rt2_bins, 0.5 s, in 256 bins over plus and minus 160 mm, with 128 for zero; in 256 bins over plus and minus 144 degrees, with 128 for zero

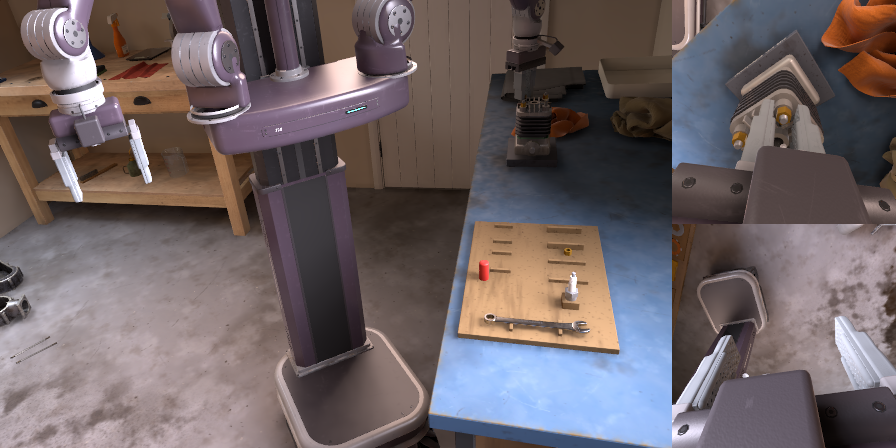R 300 -405 366, 0 0 -100, 0 -100 0, 94. L -35 633 172, 0 -1 -100, -11 99 -1, 20. Base. Camera 1156 -324 706, -82 26 -51, 37 92 -13

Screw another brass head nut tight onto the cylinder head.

0 128 128 128 128 128 128 0 128 128 128 128 128 151 246 128 128 128
